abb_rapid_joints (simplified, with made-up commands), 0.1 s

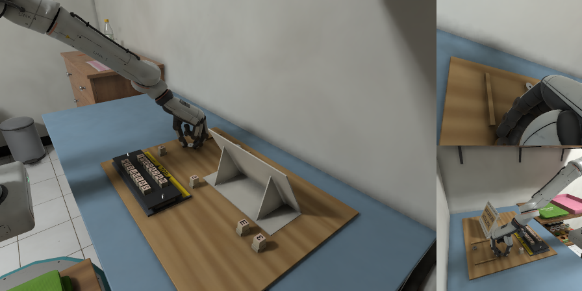R joints -1 25 104 -54 31 62, 714 -44 30, -1 0 -100, 85 -53 -1, 18, tips 22 44 177, 33 84 178, 9 82 178, -14 57 83, -30 58 75. Torso joints 424. Base. Camera 295 -808 511, 51 71 -49, 82 -58 0
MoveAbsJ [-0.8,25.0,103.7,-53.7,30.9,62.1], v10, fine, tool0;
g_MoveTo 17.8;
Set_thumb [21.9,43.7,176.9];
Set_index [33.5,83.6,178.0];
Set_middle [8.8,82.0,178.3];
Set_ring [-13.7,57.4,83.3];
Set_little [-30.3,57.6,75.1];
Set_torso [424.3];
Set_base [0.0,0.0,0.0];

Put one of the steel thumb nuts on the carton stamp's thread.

MoveAbsJ [-0.8,24.1,103.6,-53.1,31.7,61.0], v40, fine, tool0;
g_MoveTo 3.1;
Set_thumb [22.2,59.0,172.8];
Set_index [32.8,76.7,175.4];
Set_middle [8.3,74.4,175.0];
Set_ring [-13.7,58.2,80.6];
Set_little [-30.3,58.5,72.9];
